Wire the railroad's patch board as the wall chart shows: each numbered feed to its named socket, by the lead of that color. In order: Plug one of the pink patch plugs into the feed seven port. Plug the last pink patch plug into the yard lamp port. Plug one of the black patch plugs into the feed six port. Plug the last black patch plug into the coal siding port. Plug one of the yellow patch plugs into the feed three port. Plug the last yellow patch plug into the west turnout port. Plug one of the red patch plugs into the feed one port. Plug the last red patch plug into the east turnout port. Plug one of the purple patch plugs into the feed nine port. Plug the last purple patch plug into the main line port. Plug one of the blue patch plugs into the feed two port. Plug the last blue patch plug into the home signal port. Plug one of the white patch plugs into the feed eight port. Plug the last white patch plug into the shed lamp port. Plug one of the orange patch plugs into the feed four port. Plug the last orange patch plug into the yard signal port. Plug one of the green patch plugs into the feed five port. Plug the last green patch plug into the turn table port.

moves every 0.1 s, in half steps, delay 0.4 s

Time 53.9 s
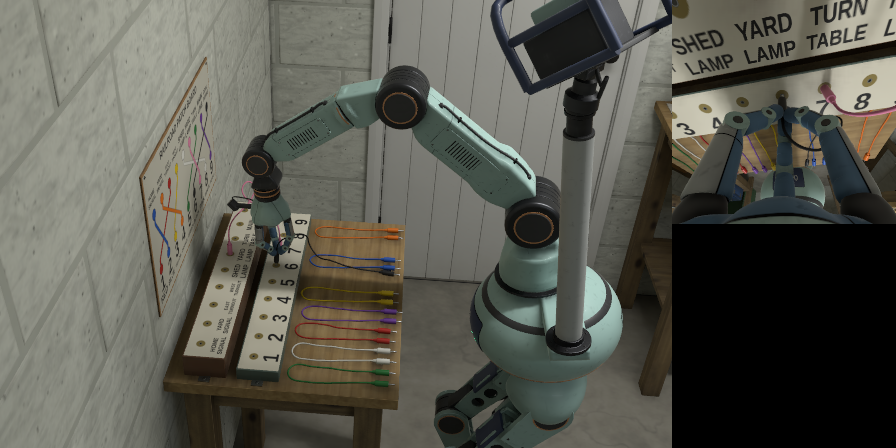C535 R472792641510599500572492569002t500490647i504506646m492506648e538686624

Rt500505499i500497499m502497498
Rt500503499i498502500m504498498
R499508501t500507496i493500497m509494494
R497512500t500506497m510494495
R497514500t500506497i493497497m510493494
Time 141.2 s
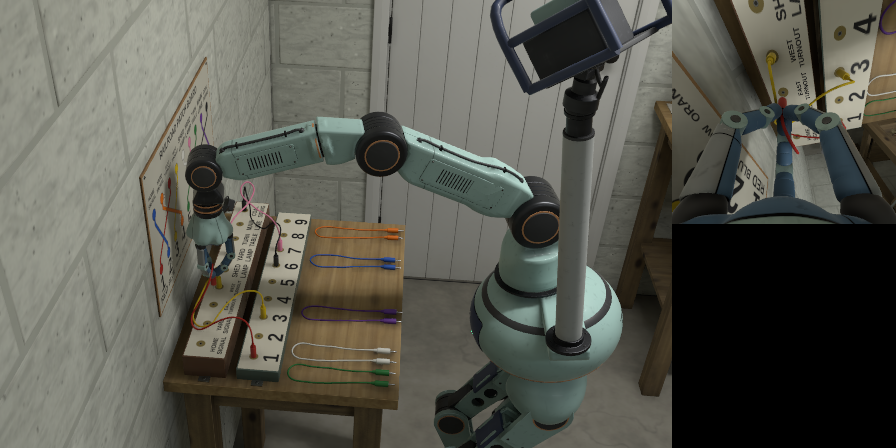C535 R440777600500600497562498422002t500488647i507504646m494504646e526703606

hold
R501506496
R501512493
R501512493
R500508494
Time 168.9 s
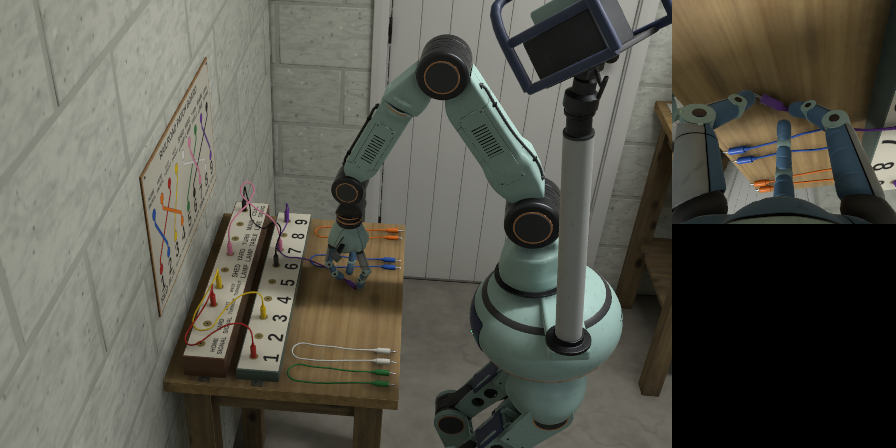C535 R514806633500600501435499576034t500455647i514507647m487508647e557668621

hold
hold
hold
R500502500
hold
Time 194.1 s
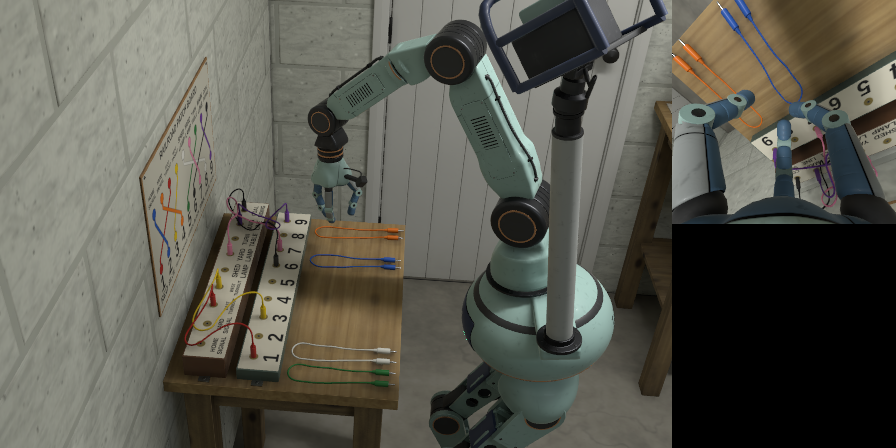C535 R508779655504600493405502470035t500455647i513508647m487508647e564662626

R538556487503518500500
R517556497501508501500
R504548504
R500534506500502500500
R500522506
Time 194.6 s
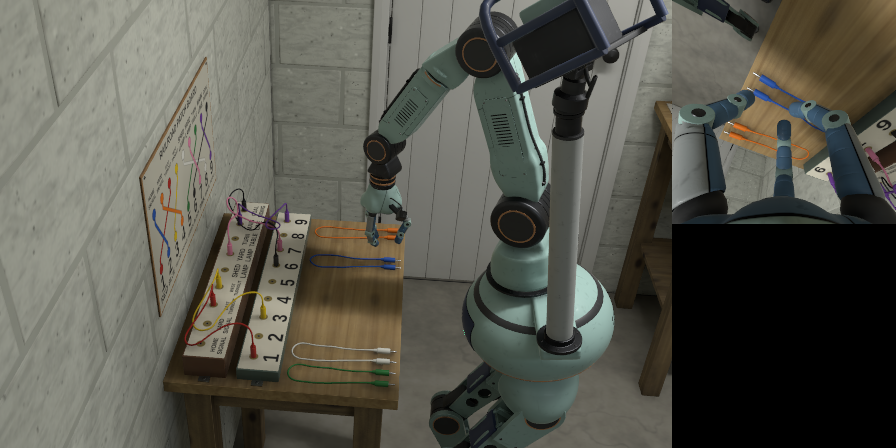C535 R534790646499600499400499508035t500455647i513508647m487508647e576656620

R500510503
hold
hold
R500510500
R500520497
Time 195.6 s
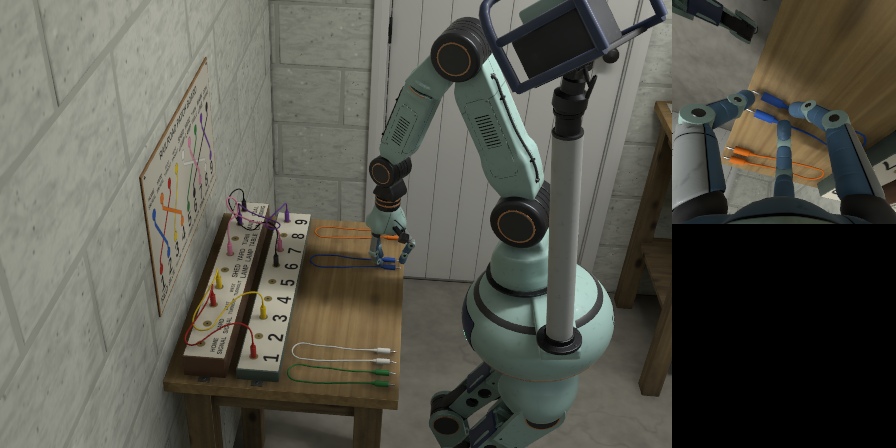C535 R536804646499600499401499512035t500455647i513508647m487508647e565662627

hold
Rt500501499
hold
Rt500501499
hold
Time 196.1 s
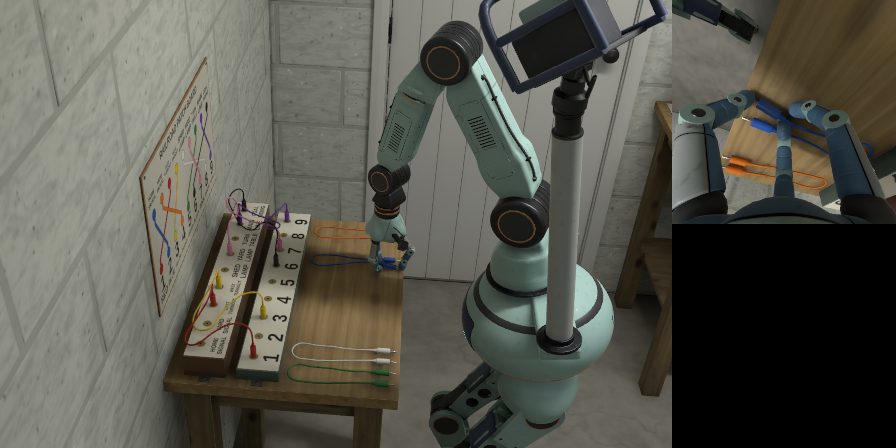C535 R536808646499600500401499513035t500455647i513508647m487508647e561664628

Rt500499501
hold
hold
R500502500
hold
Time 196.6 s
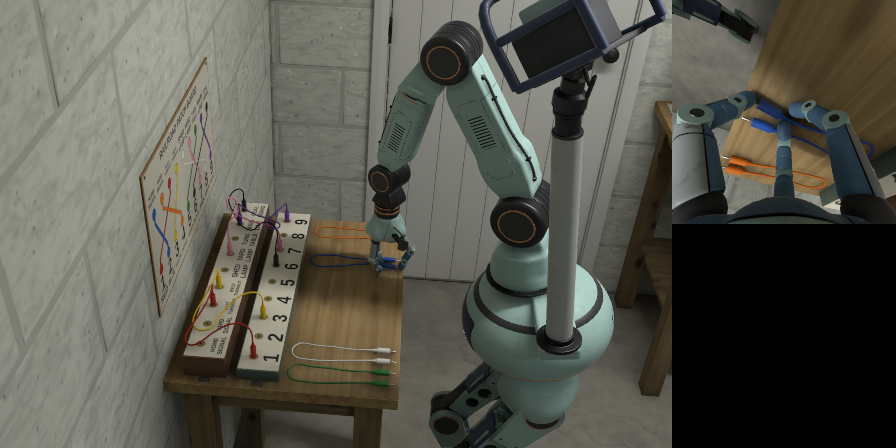C535 R536808646499600500401499513034t500456646i513508647m487508647e561664628

R500502500
R500502500t500501500
Rt500501499
hold
Rt500501499
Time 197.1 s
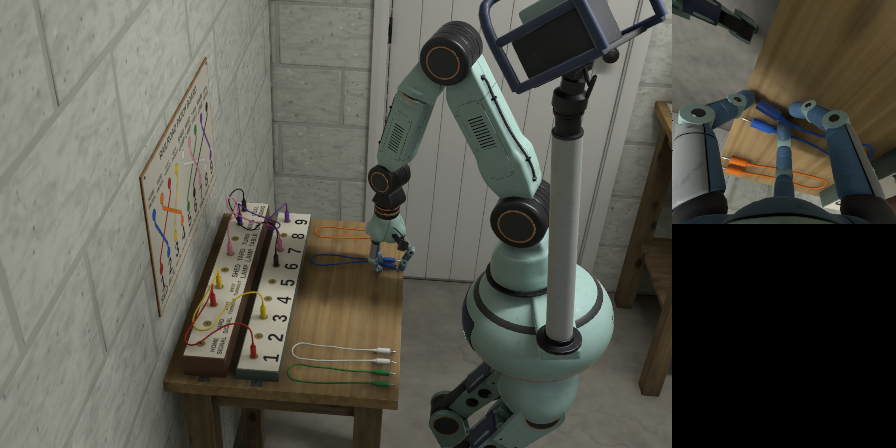C535 R536808646499600500401499513035t500455647i513508647m487508647e561664629

hold
Rt500500501
hold
Rt500499502
Ri497498500m503498500
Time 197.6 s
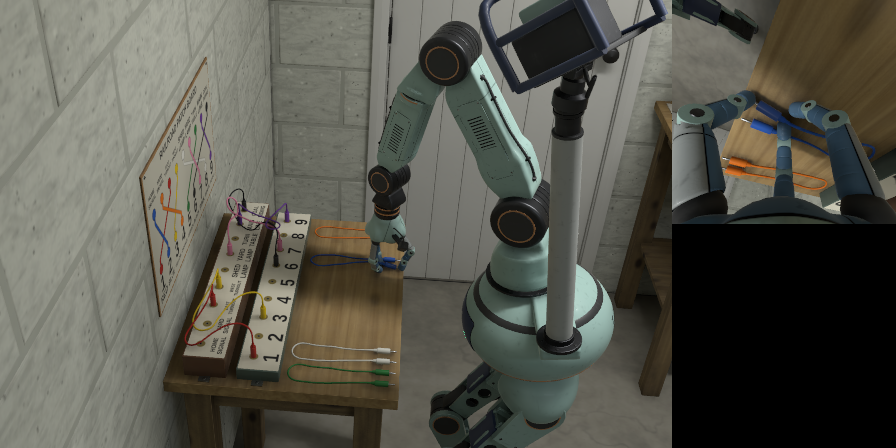C535 R536808646499600500401499513034t500456646i513508647m487508647e561664629

hold
Rt500500499i496498499
Rt500500498i496498499m503498500
Rt500498498i496498499m504498500
Rt500499499i496498499m504498499
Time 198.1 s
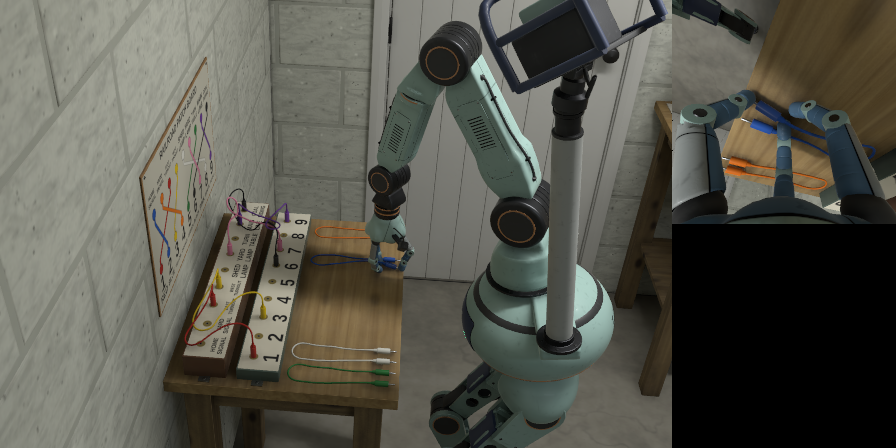C535 R536808646499600500401499513034t500455648i513507647m487508647e561664629

Ri497498499m504498498
Rt500501501i495497498m506497497
Ri497498499m504497498
Ri498499499m503498499
Rt500501500i499500500m501500500
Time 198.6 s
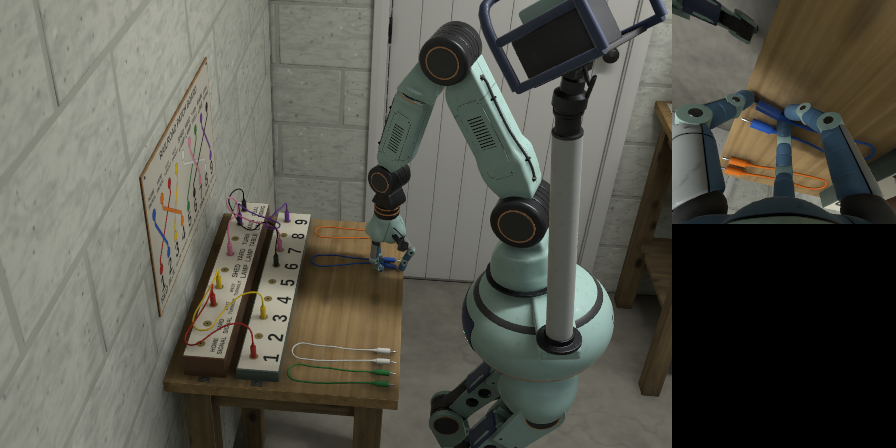C535 R536808646499600500401499513028t500454646i508505646m491505647e561664629

Rt500502500i499501500m500501500
Rt500503500
R499500499499500499500t500503500
R499500499497500483500t500503500
R497500500495500468500t500501500
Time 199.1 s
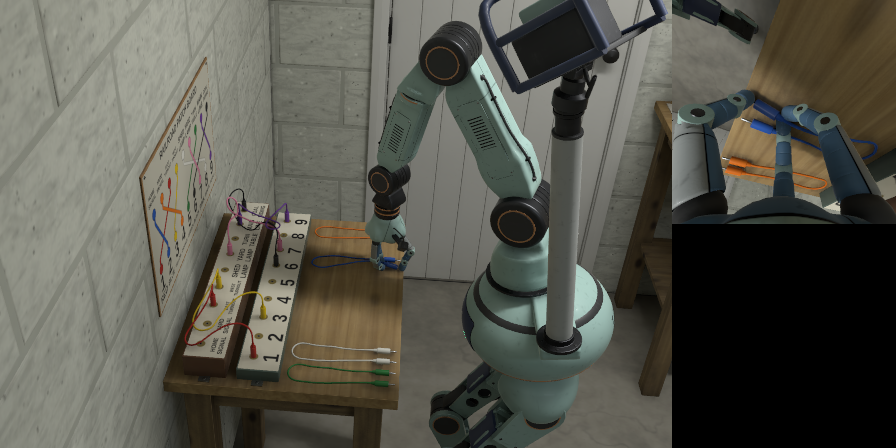C535 R536808646499600500401499513023t500454647i506502646m495502645e561664629

R496500501495500459500t500498500
R497500500496500458500
R499500501496500458500
R497500500496500458500
R497500500495500456500
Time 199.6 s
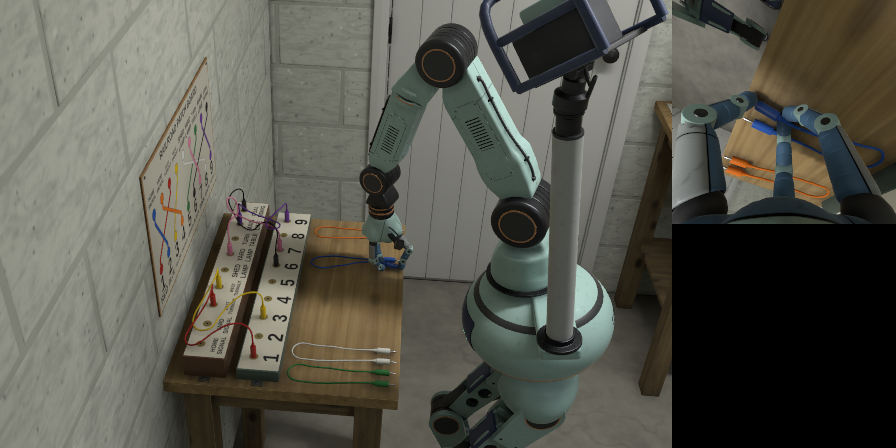C535 R536808646511599498401512512021t500458647i506503646m494504646e557666629

R497502500494500458500
R497502500494500458500
R497502500497500460500
R499502499498500476500
R500500500
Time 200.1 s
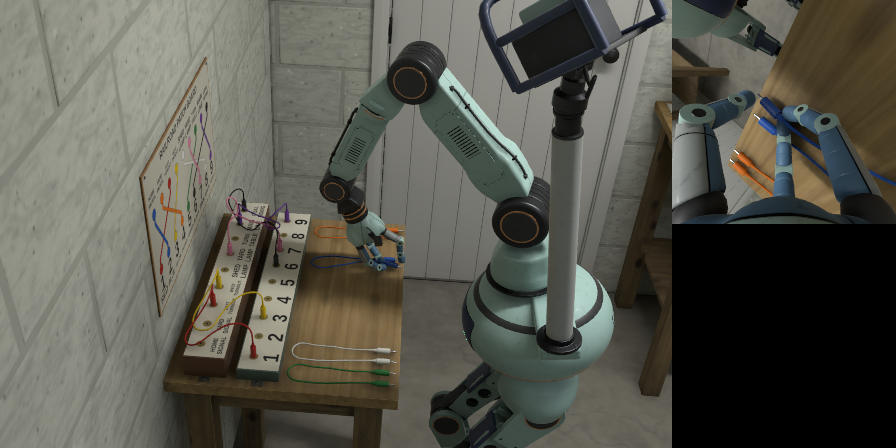C535 R536808646549587494414550511023t500455647i506503646m494504646e543678632

R501498501499498499500
hold
R500500500500500500500
Rt500508500i500500499
Rt500503502
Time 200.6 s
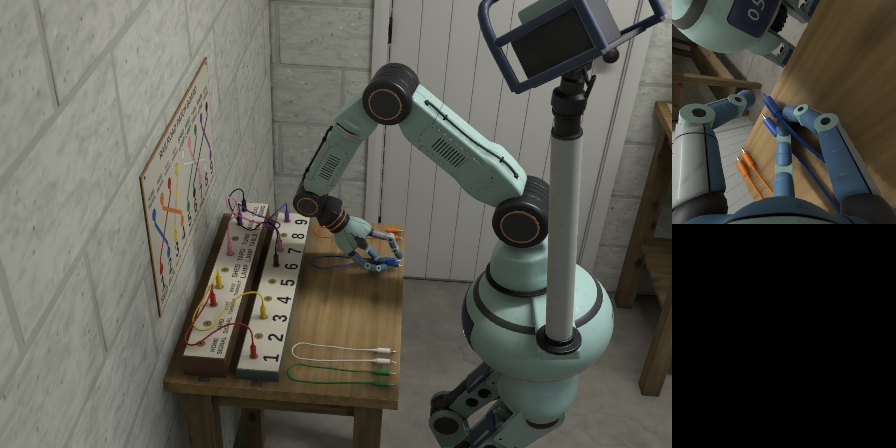C535 R536807646570571491430571509023t500455647i506503646m494504646e533689634

Rt500503502
Rt500503502
Rt500503502
Rt500504502
Rt500504502
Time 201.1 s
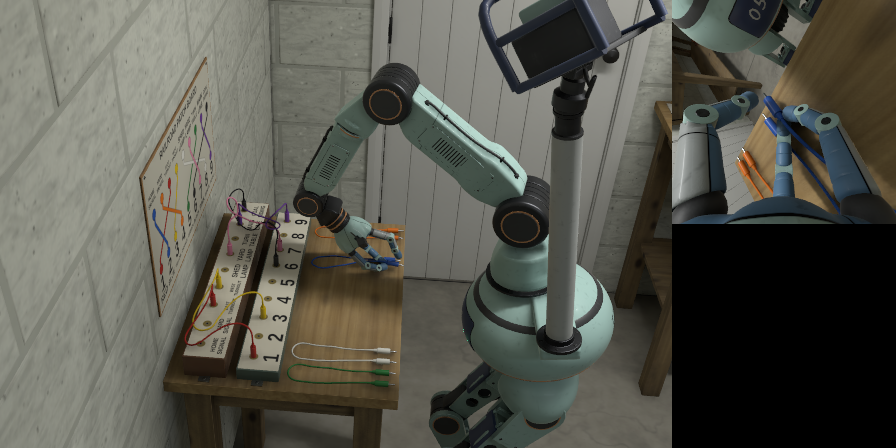C535 R536807646570570491430571509021t500459647i506504646m494504646e533689634

Rt500506501
Rt500508500
Rt500509499
Rt500509499
Rt500509499
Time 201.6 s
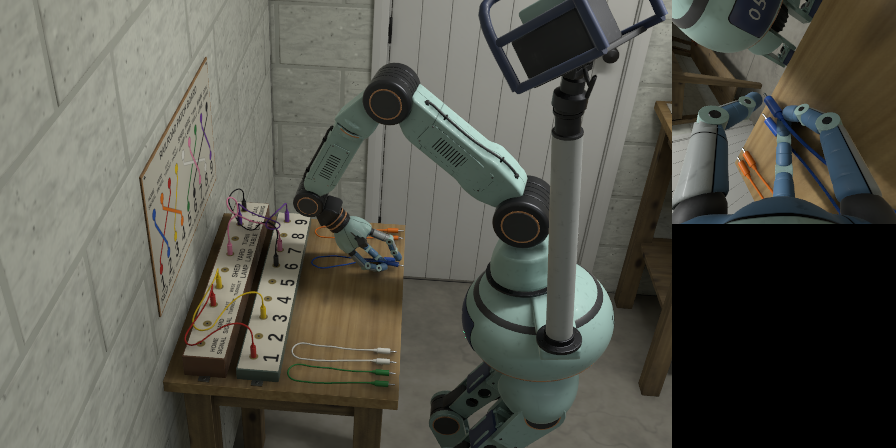C535 R536807646570570491430571509018t500464651i506504645m494504646e533689634

Rt500508498
Rt500509498
Rt500510497i498499500m502498500
Rt500510497i498497500m502497499
R500496500t500511495m503495498
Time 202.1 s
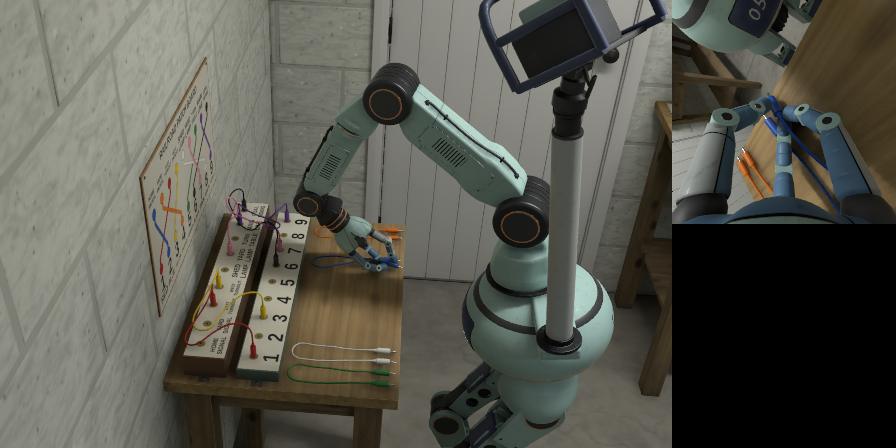C535 R536807646570570491430571509010t500476650i506504645m494504646e533689634

R500490500t500512495i497494498m503493497
R500482500t500512495i497492497m503492497
R500474500
R500468500
R500468500t500503499i498500498
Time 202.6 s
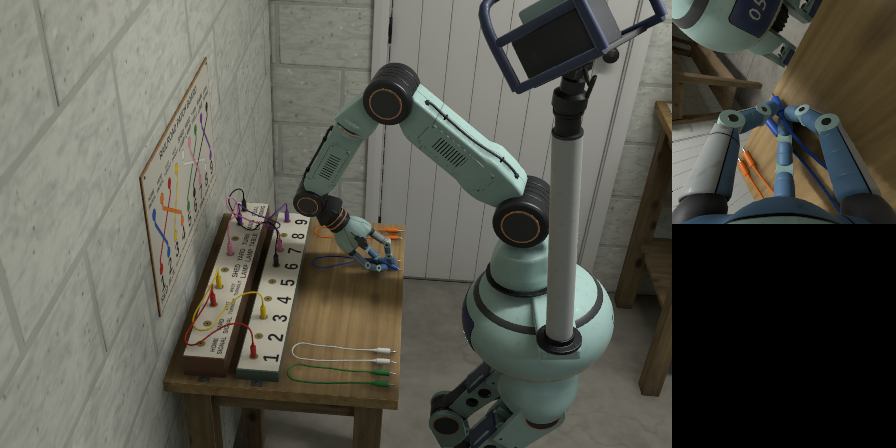C535 R536807646570570491430571509006t500484649i506505647m494505647e534689634

R500472500t500506499i498501499m504494497
R500478500
R500488500t500507498i496500498m503493497
Rt500509496i496498497
Rt500509495i495496497
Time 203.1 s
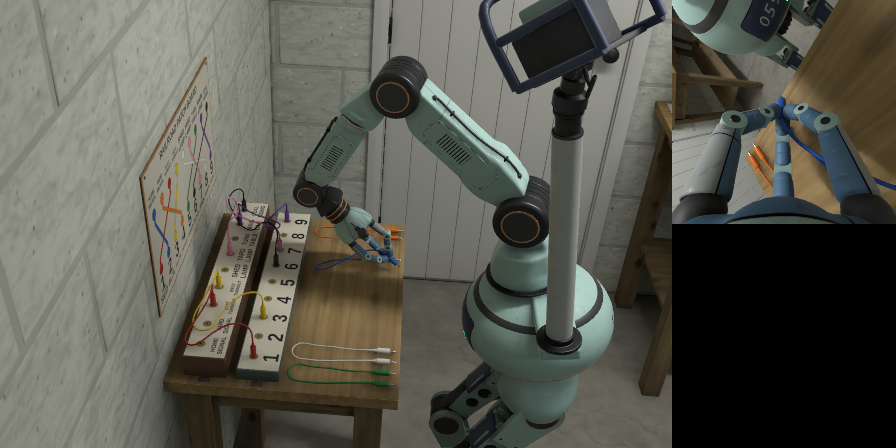C535 R536801646570571491430571509003t500488647i507503647m493502646e537684632

hold
hold
Rt500498500i497492497
Ri496492496
Ri496492496m505497497
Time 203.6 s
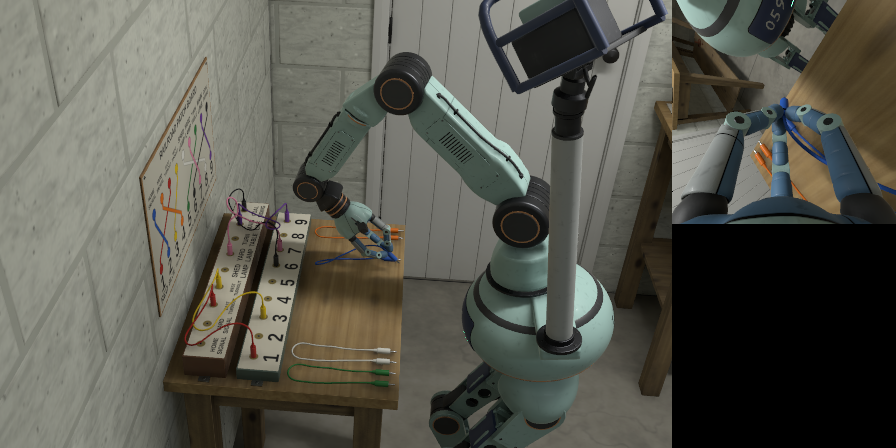C535 R536797646570570491430571509003t500491647i507507647m491497646e539682632

Rt500501499i496492496m504497497
Rt500504498m504496497
Rt500507497m504496497
Rt500509496i495495496
Ri494496496
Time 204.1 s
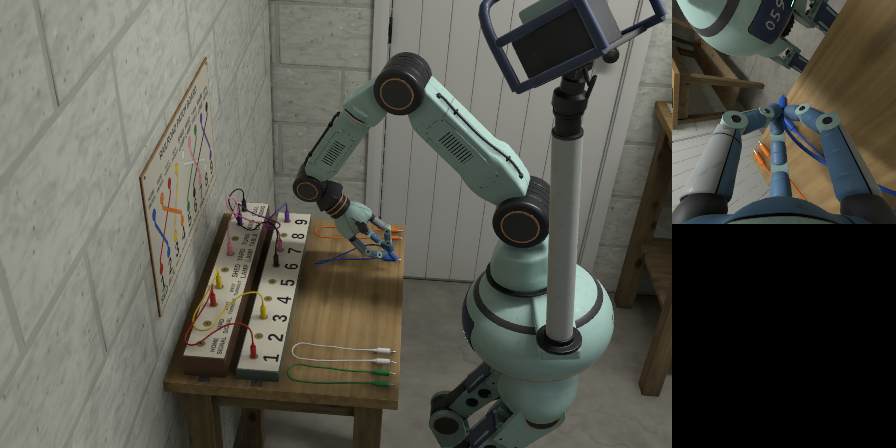C535 R536797646570570491430571509005t500488647i507504646m492495645e538682632

Rt500507497i494497497
Rt500504498i494498497
Rt500503499i494498498
Rt500504499i495497498
Rt500506498i496496498
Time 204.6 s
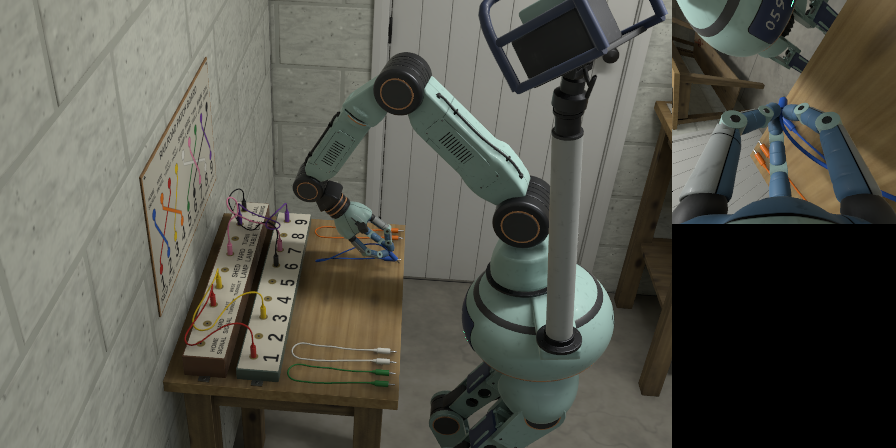C535 R536797646570570491430571509005t500487647i507503646m491494645e538682632

Rt500505499i498494498
Rt500503499i498493497
Rt500503498i499493497
Rt500505497
R500498500t500504499i502500501m506509503
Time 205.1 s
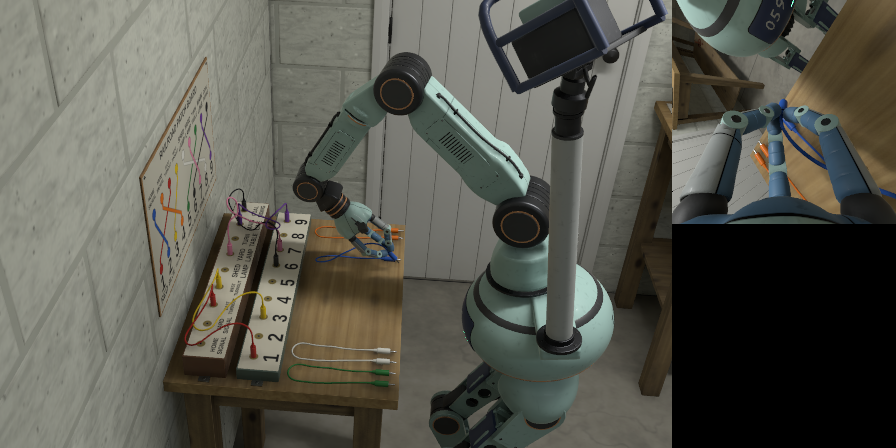C535 R536797646570570491430571509005t500488648i504505646m491492644e538682632

R500490500t500503499m507510503
R500478500m508508502
R493456493504500501500t500505497i494497497m508504497
R483434483511502503500t500510495i487492492m513498492
R464422462523506508500t500515493i481489488m519494487
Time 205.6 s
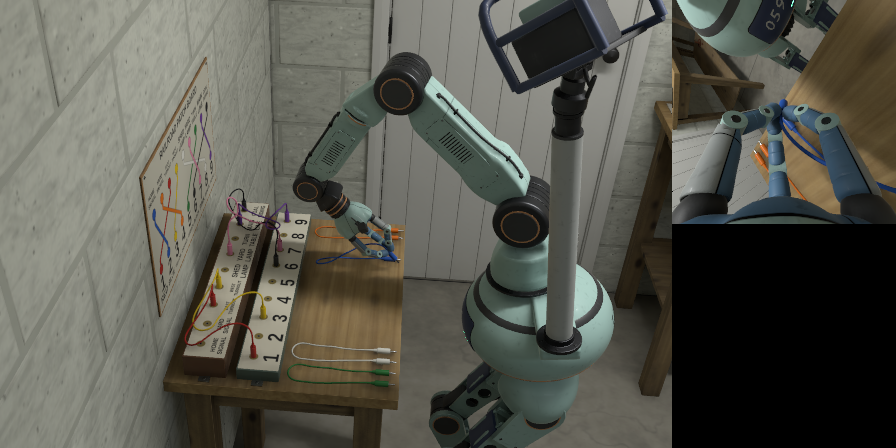C535 R536797646570570491430571509005t500488648i507504646m492492645e539682632

R444422443536510515500t500514493i481488487m521493487
R428438425541514523500
R417458414541518529500m520493488
R414474411539522532500
R411484411536528538500
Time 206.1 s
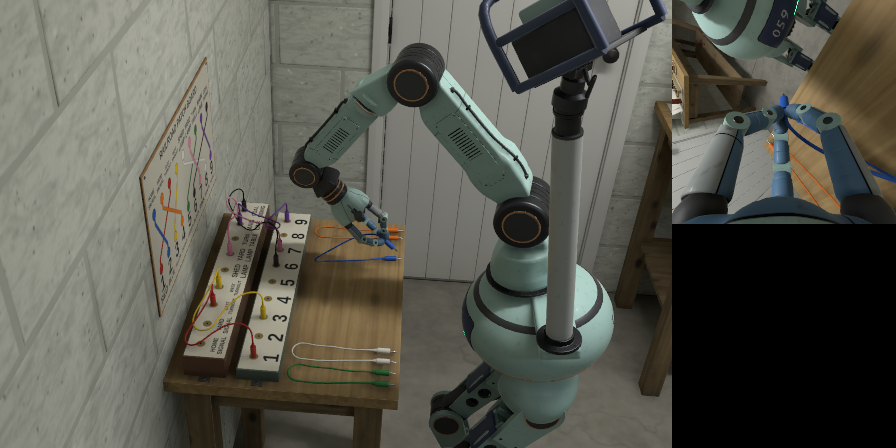C535 R532783642568573496428568516000t500493646i509506647m494499647e545674626

R412490412532534539500
R411492411526538539500
R412496412520542539500
R412498412518546542500
R412498412513548544500
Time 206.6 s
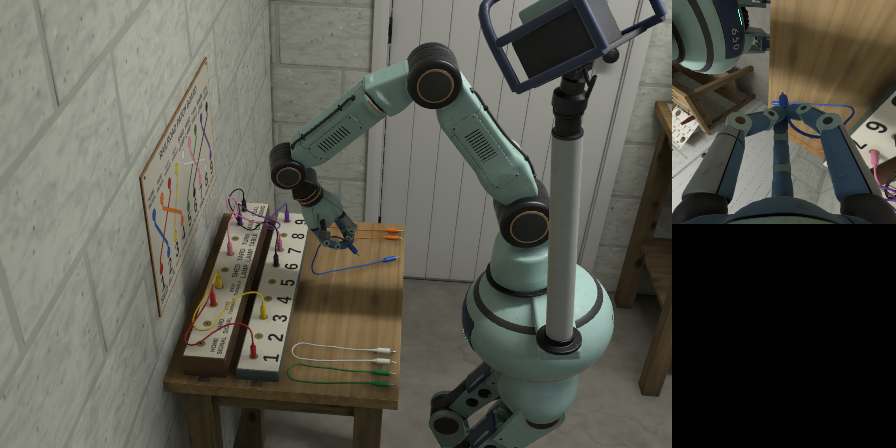C535 R510773621548586517421534551000t500493646i509506647m494499647e550669611

R414500414509550542500
R415502415503554540500
R417506419501554537500
R431516433499548533500
R448528450498538525500
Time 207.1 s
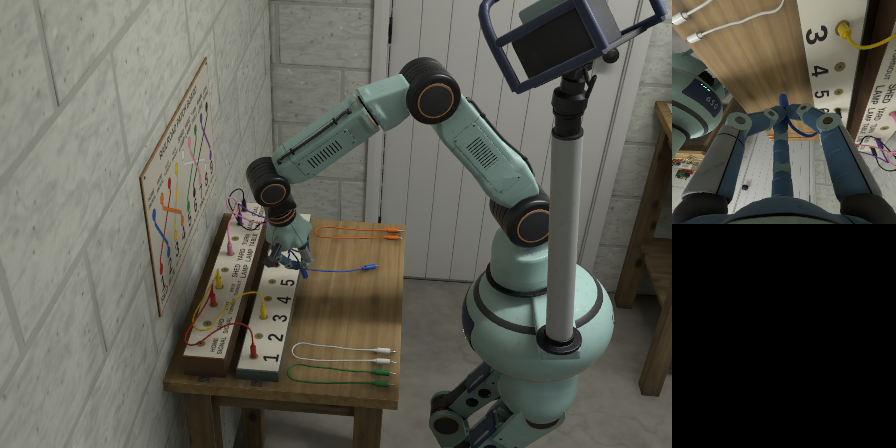C535 R485771598522595522443494582000t500493646i509506647m493499647e547672601

R468544472497522517500
R486558489499510507500
R497558500
R501552504
R506538506
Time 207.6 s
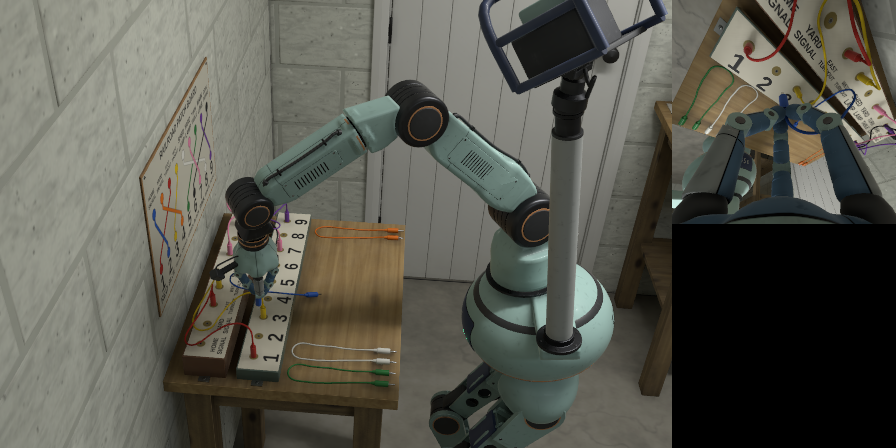C535 R465774578501598519488481597000t500493646i509506647m493499647e540680592

R506524506
R504512504
hold
hold
hold
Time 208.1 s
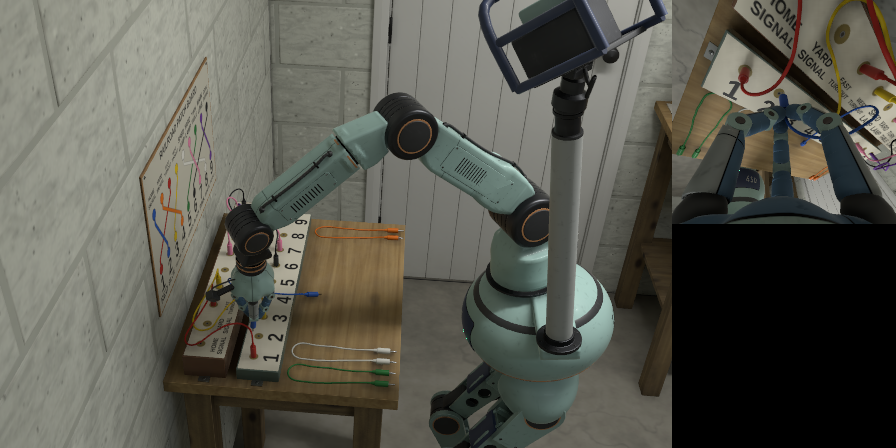C535 R464787577499598519493481598000t500493646i509506647m493499647e536685591

hold
R501502501500500494500
R501504501500500489500
R501508501498500487500
R501506501500500489500
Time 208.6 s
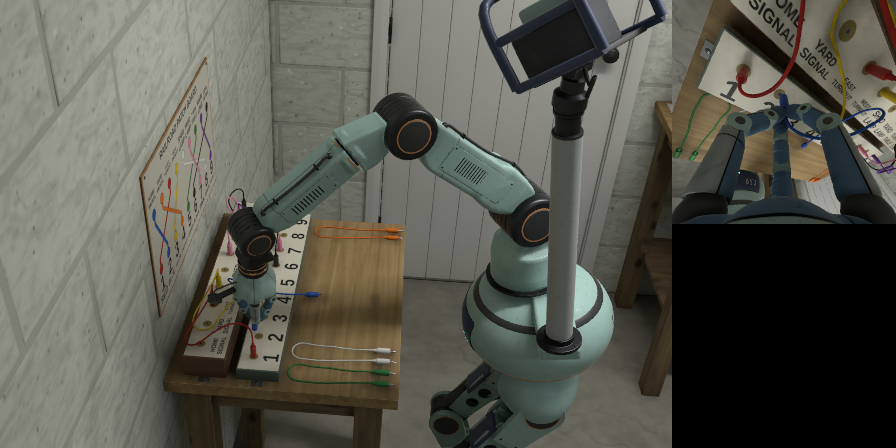C535 R464789578499598519493481598000t500493646i509506647m493499647e536685591

R503508503
R504508504
R504508504
R503506503
R503504503
